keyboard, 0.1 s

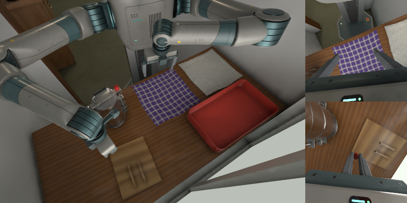R -194 649 170, 1 100 0, 65 -1 -76, 18. L 7 596 543, -7 97 22, 96 0 29, 128. Base. Camera 1527, -3 86 52, 100 3 0

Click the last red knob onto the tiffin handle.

R> a1 r22 w2 x18
